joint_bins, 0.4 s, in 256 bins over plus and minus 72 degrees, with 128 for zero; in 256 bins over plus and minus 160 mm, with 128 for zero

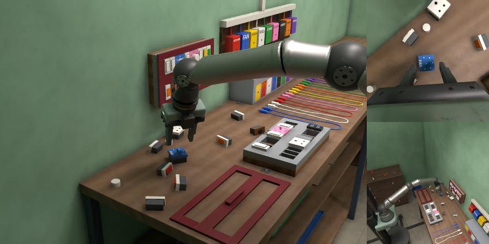R joints -17 63 -12 42 -4 61 48, 798 109 73, 28 -19 -94, -56 -83 1, 54. Torso joints 434. Base. Camera 199 909 546, 55 -74 -39, -81 -59 -1

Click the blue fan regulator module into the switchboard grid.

128 129 128 125 128 129 128 126 128 128 128 128
